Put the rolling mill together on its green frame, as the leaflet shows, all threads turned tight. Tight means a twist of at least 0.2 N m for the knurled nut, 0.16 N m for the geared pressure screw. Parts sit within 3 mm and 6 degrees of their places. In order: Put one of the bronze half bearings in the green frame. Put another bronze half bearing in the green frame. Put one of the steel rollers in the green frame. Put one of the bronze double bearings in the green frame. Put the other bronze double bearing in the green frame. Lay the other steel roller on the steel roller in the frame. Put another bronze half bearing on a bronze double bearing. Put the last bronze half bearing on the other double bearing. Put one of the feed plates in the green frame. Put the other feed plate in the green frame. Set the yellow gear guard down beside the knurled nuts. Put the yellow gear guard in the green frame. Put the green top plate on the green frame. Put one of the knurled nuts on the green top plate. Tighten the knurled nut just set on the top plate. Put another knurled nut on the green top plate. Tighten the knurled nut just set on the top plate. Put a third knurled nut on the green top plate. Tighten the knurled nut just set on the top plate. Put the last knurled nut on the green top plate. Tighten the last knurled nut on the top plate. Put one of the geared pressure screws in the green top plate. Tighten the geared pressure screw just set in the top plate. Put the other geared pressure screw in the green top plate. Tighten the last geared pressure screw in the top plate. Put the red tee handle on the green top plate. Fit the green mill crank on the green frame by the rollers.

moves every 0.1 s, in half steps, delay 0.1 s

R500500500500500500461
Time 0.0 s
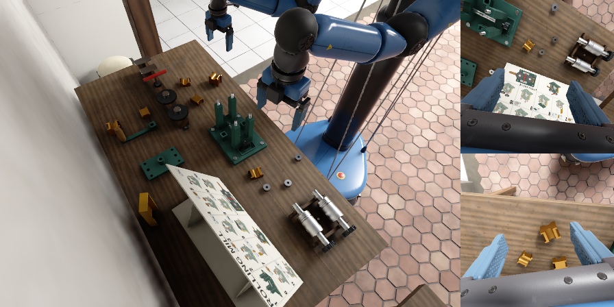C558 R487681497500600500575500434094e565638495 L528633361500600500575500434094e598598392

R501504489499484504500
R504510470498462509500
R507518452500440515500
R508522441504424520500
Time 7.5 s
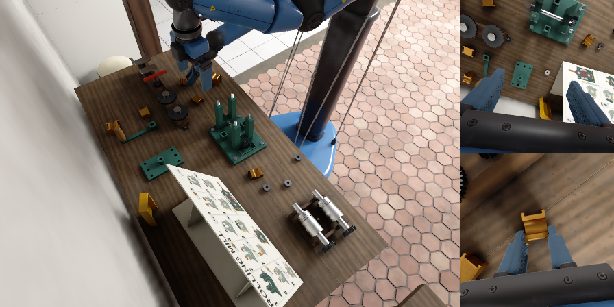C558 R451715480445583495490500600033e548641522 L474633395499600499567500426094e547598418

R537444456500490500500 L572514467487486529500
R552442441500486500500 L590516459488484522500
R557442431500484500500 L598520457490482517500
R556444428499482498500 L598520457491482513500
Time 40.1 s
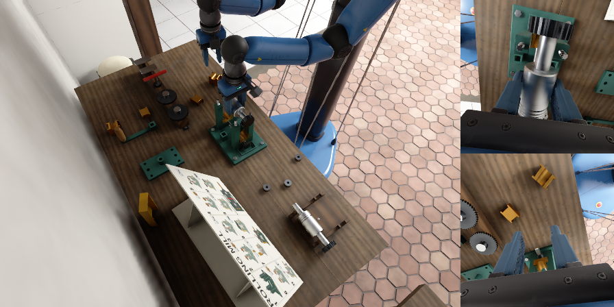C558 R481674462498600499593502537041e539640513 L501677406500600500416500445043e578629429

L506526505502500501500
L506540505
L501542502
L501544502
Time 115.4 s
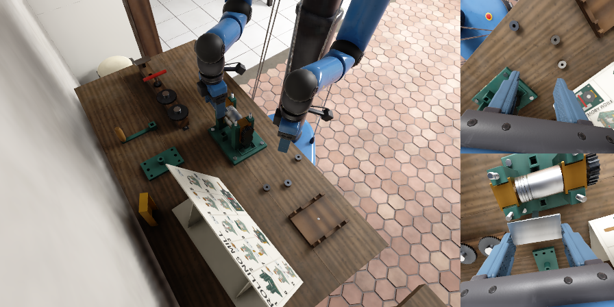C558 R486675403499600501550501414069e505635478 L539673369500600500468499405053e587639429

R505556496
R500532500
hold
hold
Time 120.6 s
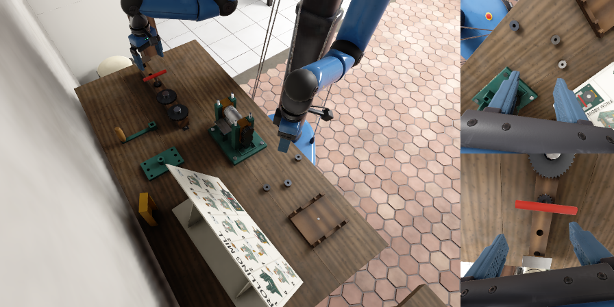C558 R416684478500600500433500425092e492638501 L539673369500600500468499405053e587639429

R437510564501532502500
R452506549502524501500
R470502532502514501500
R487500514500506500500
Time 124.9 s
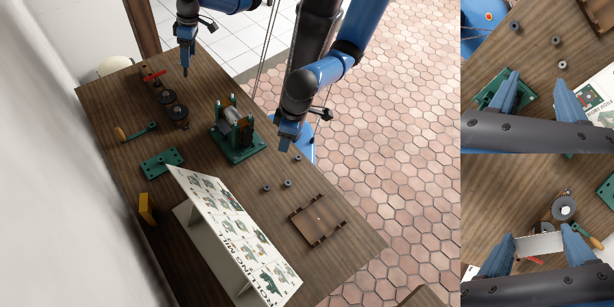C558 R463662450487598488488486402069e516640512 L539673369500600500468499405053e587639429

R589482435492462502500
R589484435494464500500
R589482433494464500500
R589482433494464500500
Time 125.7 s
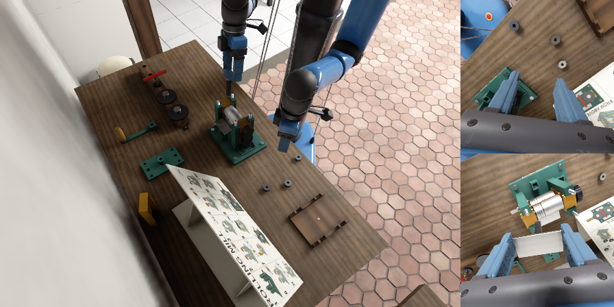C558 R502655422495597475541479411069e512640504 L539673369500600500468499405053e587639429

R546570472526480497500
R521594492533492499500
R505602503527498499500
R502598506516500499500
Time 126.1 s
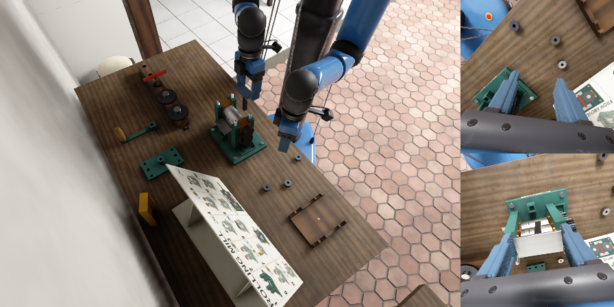C558 R513669416499600493554494416069e512639495 L539673369500600500468499405053e587639429

R499578504
R501554502
R501528502
hold
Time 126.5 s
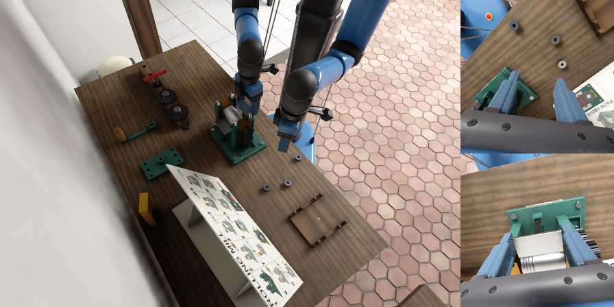C558 R513687416499600500554501416069e512639495 L539673369500600500468499405053e587639429

hold
hold
R500500500
R500506500
R500508500
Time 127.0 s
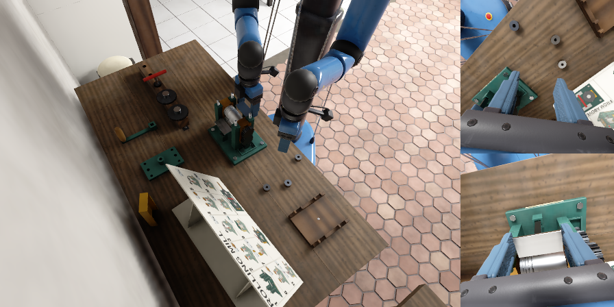C558 R513688416499600500554500416069e512639496 L539673369500600500468499405053e587639429

R500508500
R500508500
R500508500
R500508500
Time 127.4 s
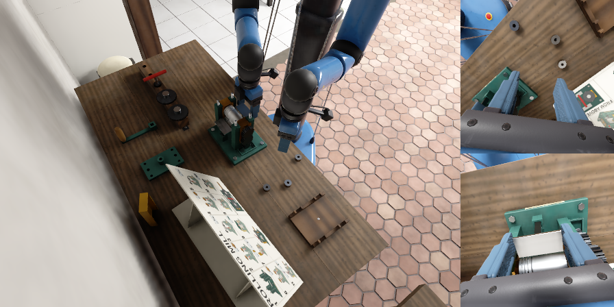C558 R513690416499600500554500416069e512639496 L539673369500600500468499405053e587639429

hold
hold
R500510500
R500522500
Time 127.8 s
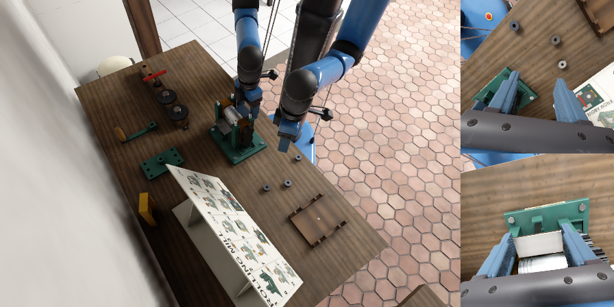C558 R513692416499600500554500416069e512639496 L539673369500600500468499405053e587639429

R500520500
R500512500
R500506500
hold
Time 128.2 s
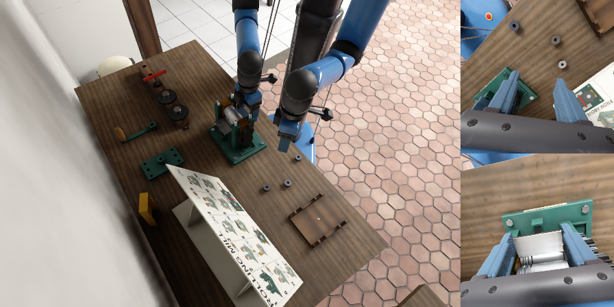C558 R512696416499600500554500416069e512639496 L539673369500600500468499405053e587639429

hold
R501500502500498500510
R501500502500498500507
hold
hold
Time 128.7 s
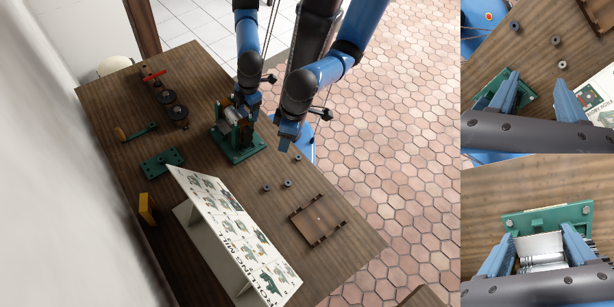C558 R512696416499600500555500417069e512639496 L539673369500600500468499405053e587639429

hold
hold
R500494500
R499470498
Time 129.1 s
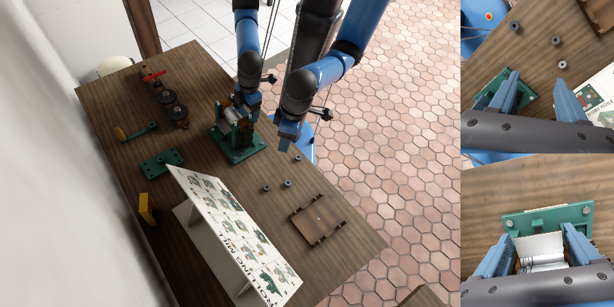C558 R513696416499600500555500417076e512639496 L539673369500600500468499405053e587639429

R499444498
R500428500
R500422500500500500469
R495414497494500500500
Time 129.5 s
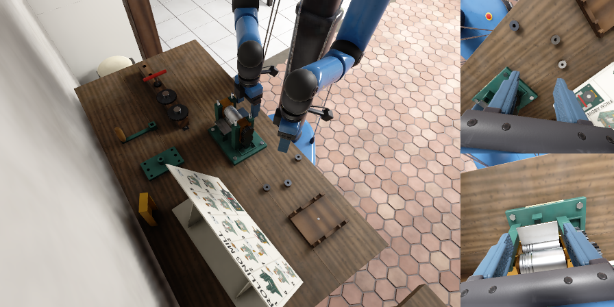C558 R512686416499600500555500417076e512639495 L539673369500600500468499405053e587639429

R480412497490496501500
R445446497492486502500
R410484497499478502500
R393502497498474501500
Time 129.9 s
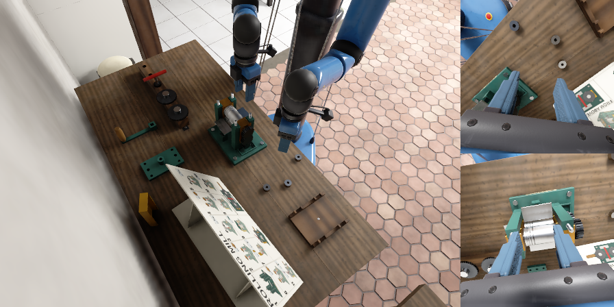C558 R507669416499600494559496419045e511639494 L539673369500600500468499405053e587639429

R389508497496474501500
R388510495495474504500
R391508496491474505500
R391508496489472505500
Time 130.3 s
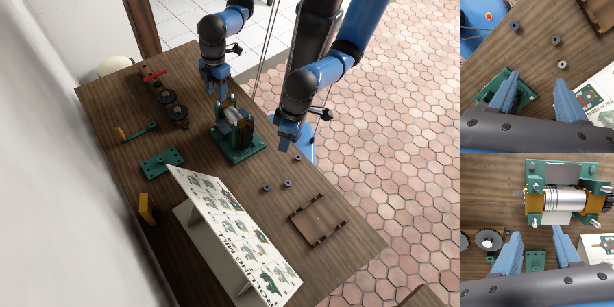C558 R483670415500600492574494433045e507639491 L539673369500600500468499405053e587639429

R391510496491472505500
R390508494491474505500
R390508494491474507500
R390508494490474507500
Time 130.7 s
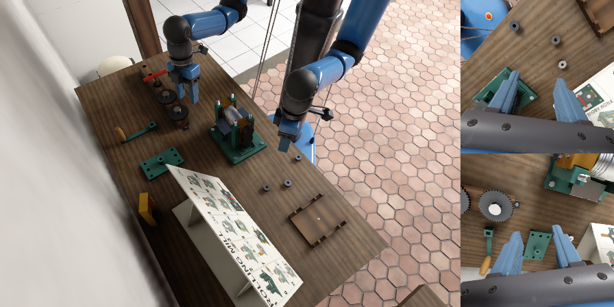C558 R459672414500599484586492450045e500637488 L539673370499600500468499405053e587639429

R391508496490474507500
R391508496490474507500
R391508496490476509500
R391508496490476509500
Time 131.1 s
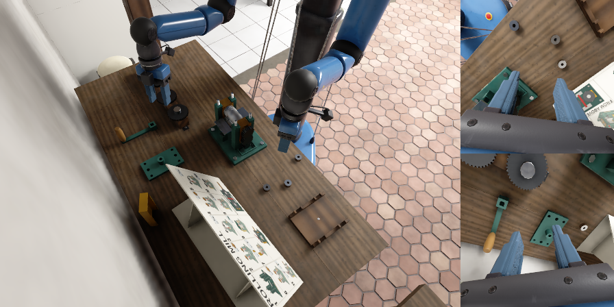C558 R435674412500597477595492469045e489634483 L539673369500600500468499405053e587639429

R390506494490474509500
R393506496490474509500
R401506495492478509500
R420506496494482508500
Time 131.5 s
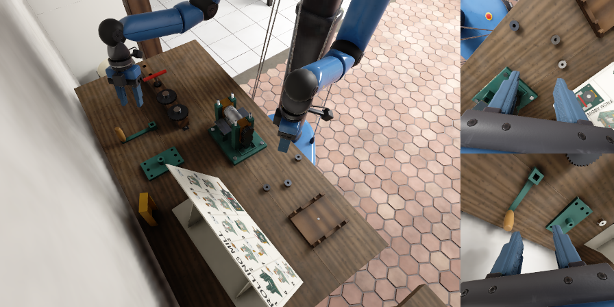C558 R412676411500595470599496488045e474627478 L539673369500600500468499405053e587639429

R443504498493488506500
R469502501497494503500
R492498500
hold
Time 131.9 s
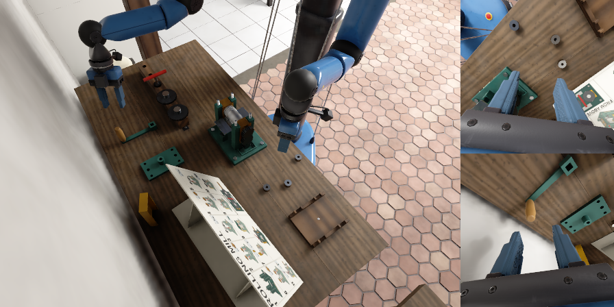C558 R398677411500594466600500498045e465620476 L539673369500600500468499405053e587639429

hold
hold
B503505502
B509513506
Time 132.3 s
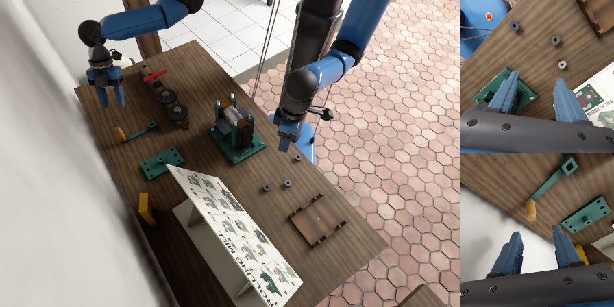C558 R399676411499594466600500498045e465620475 L539673369500600500468499405053e587639429

B515522510
B520529514
B525536517
B528541519
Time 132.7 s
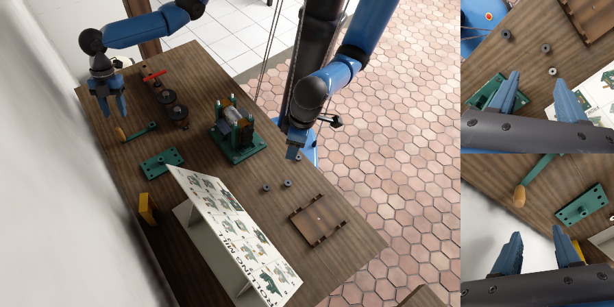C558 R403676397501594466600500501045e469620463 L545673360500600499471499404053e592639420

B530544520
B530545521
B530544521
B528541520
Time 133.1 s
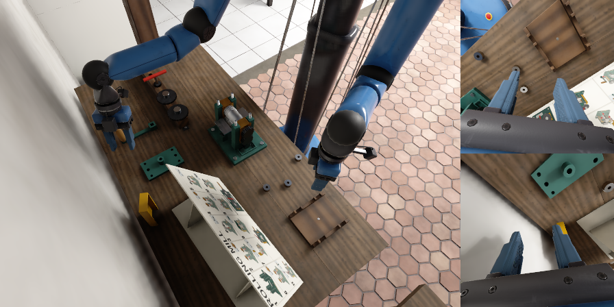C558 R417677364503594466600500507045e477620435 L561673335500600500477500403053e603639399

B525537517
B521531514
B516523511
B510514507
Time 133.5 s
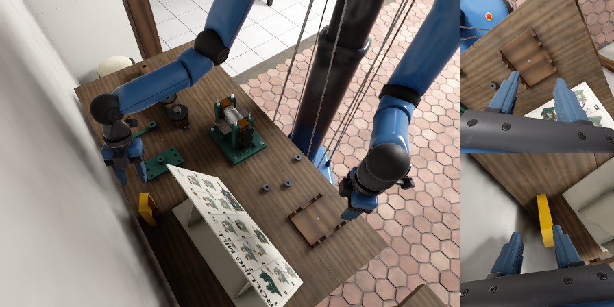C558 R430677337504594467599500512045e486620411 L575674316499600500482500402053e614639383

hold
hold
hold
hold
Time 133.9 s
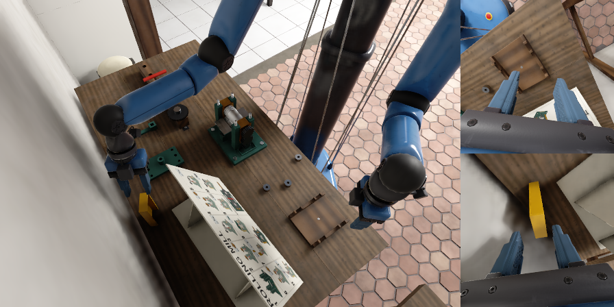C558 R433677331505594467599500514045e489620406 L579674312499600500483500401053e617639379

hold
hold
hold
hold
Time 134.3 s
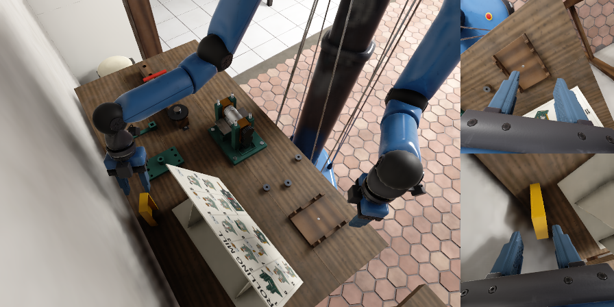C558 R433676332505594466599500514045e488620406 L578673313500600499483499401053e616639379

hold
hold
R504520505
R508540506
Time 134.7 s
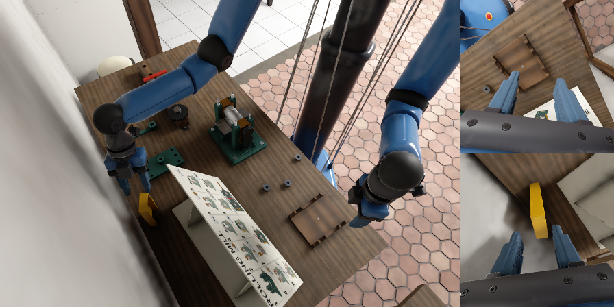C558 R433676332505594466599500514045e489620406 L578673313500600499483499401053e617639379

R507544504
R502538501498502501500
R500534500
R501534502500500500500
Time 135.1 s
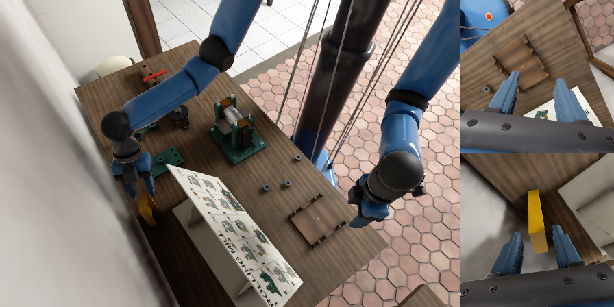C558 R434685332505594466599500513045e489621407 L578673312500600500483499401053e617639379

R500530500
R500528500500500500460
R500518500500500500460
R500508500500500500460
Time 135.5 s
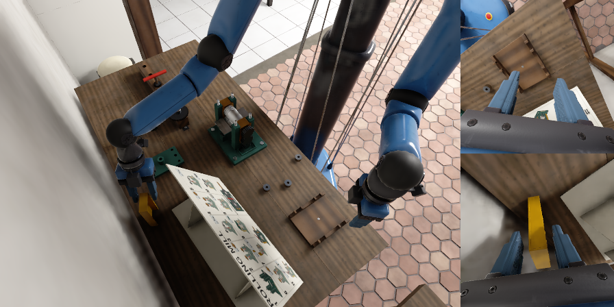C558 R434692333505594466599500513045e488620406 L578673313500600499483499401053e617639379

R500502500500500500460
hold
hold
hold
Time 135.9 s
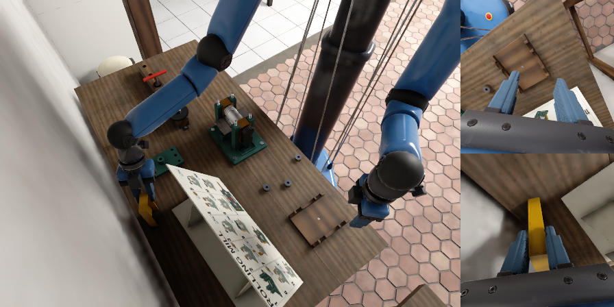C558 R434694333505594466599500513028e488620405 L578673313500600499483499401053e617639379

hold
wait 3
R498476513
R496452528500498500500
R490448551498494501500
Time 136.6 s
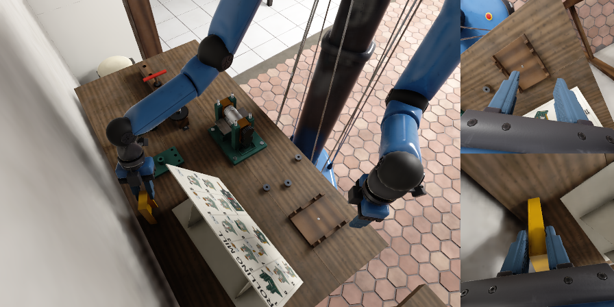C558 R433690334505594466599500513028e489621407 L578673313500600500483500401053e617639379

R490458574500490500500
R508466585500486500500
R533472586500482500500
R560482578500476500500
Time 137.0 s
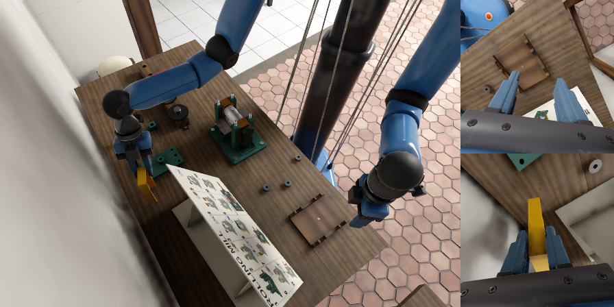C558 R434682350507594466598500521028e493627416 L578673313500600500483499401053e617639379

R580490567500472500500
R591494561500470500500
R594494560500470500500
R595496556500470500500
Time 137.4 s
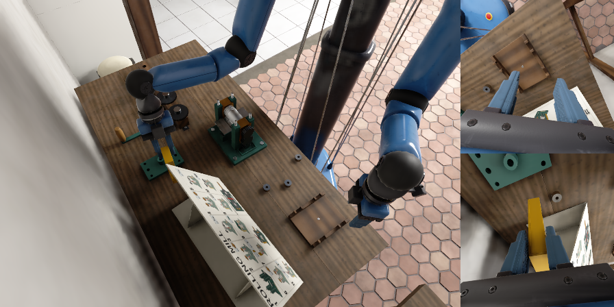C558 R451679365513594469591501541028e506635428 L578673313500600500483500401053e617639379

R597498549499468498500
R602498543501466498500
R606498534502466499500
R607500509500462500500
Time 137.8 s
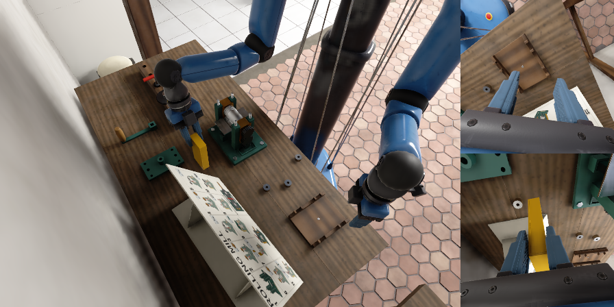C558 R472679376520594473579500561028e521639438 L578673313500600499483499401053e617639379

R604500485499458498500
R598502464499458498500
R594506452499458498500
R592508457499460498500
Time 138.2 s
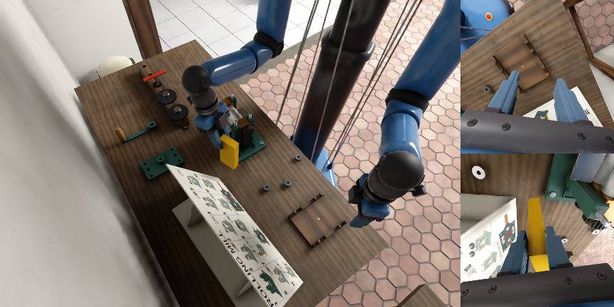C558 R495679372527594481557500582028e529640443 L578673313500600499483499401053e617639379

R592508472498464499500
R590510487498468499500
R586514496499472498500
R577524501499476498500
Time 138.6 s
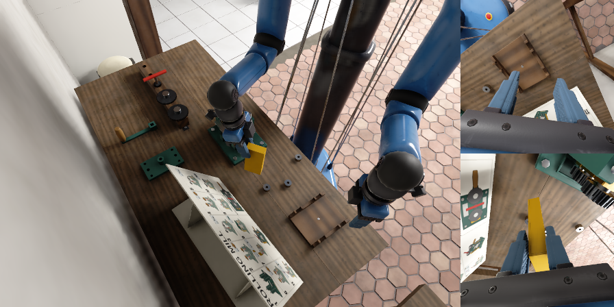C558 R514682367531594489534500594028e530640444 L578673313500600500483499401053e616639379

R563532501499480498500
R539538499499486498500
R518540499
R506524500
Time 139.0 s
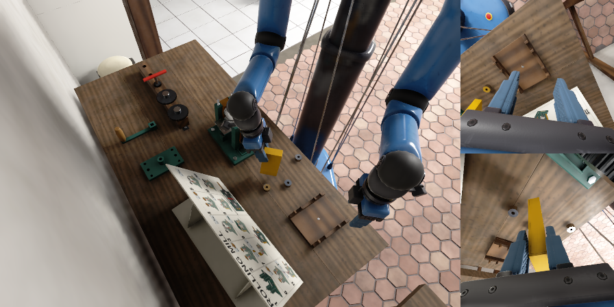C558 R525690367533594493522500598028e531640447 L578673313500600499483499401053e617639379

R501506502498498501500
hold
R500498500500500500500
hold
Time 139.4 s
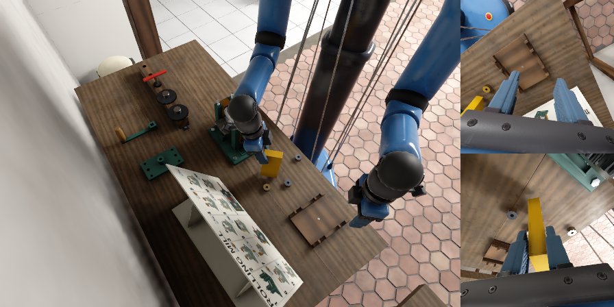C558 R526692367533594492521500598028e531640447 L578673313500600499483499401053e617639379

R502502499
R502506499
R500508500
R500506500
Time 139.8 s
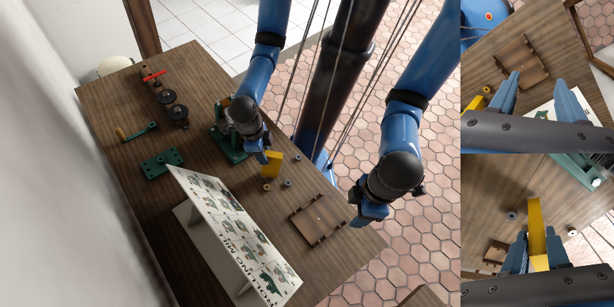C558 R526693367533594493521500598028e531640447 L578673313500600500483499401053e617639379

R500506500
R502506499
R500498500
hold
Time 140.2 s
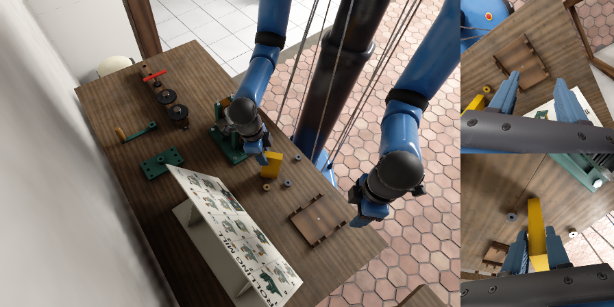C558 R526693367533594493521500598028e531640447 L578673313500600499483499401053e617639379

hold
hold
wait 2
R500500500500500500520
R502500499
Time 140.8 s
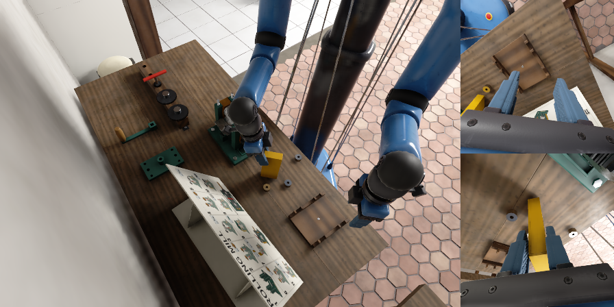C558 R526693367533594493521500598028e531640447 L578673313500600499483499401053e617639379

hold
hold
hold
hold
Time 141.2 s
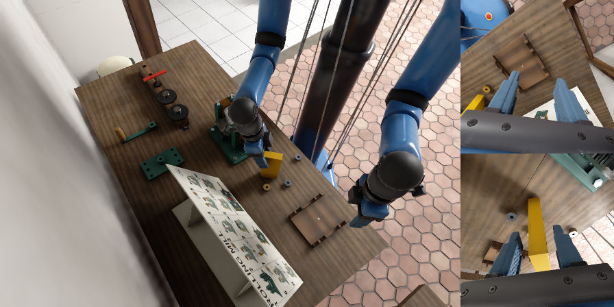C558 R526693367533594493521500598048e531640447 L578673313500600500483499401053e617639379

L500500500500500500527
R501478502 L481500507500488500500
R498448501 L453500518500472500500
R479440506504508501500 L429502527500460500500
R451450516509518502500 L414502533500450500500
